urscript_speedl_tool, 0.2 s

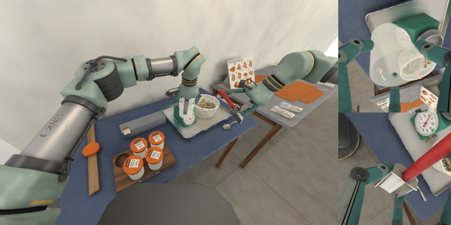R 291 321 394, -43 89 18, 50 7 86, 89, tips 0 -11 147, 68 41 144, -54 42 145. L 89 343 465, 6 96 27, -75 -14 65, 71, tips 0 43 147, 38 -22 147, -38 -22 146. Base. Head 0 40. Camera 1368, 0 65 76, 100 0 0

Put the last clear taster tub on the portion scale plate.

speedl(in_tool([-0.002, 0.003, 0.001, 0.00, 0.00, 0.00]), a=5) # right
rq_move(122) # right
set_thumb([0.000, 0.000, 0.000]) # right
set_index([0.000, 0.000, 0.000]) # right
set_middle([0.000, 0.000, 0.000]) # right
speedl(in_tool([-0.005, 0.001, 0.001, 0.00, 0.00, 0.00]), a=5) # left
rq_move(153) # left
set_thumb([0.000, 0.000, 0.000]) # left
set_index([0.000, 0.000, 0.000]) # left
set_middle([0.000, 0.000, 0.000]) # left
set_base([0.024, -0.133, 0.20])
set_head([0.00, 0.00])
